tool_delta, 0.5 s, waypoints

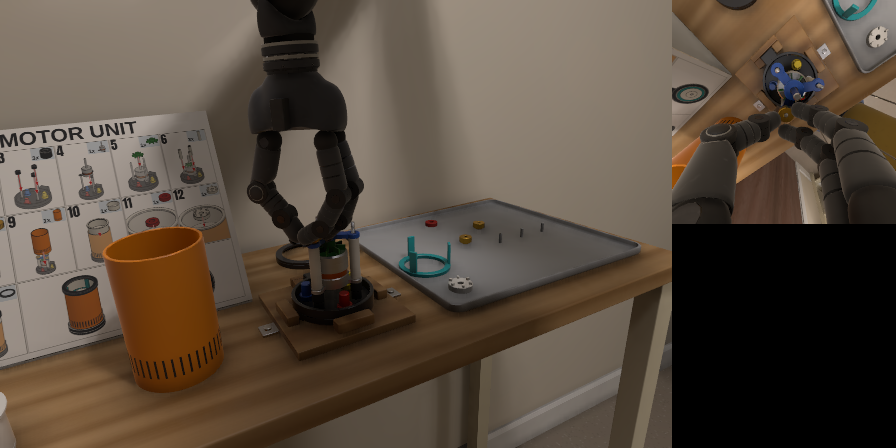R -45 173 494, 1 100 0, 95 -1 -30, 4, tips 0 -15 175, 15 18 178, -15 3 173. Base. Camera 307, -2 32 95, 100 7 0

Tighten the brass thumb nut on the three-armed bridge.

R503495500500500608496t500514494i500483494m500497499 B500500500
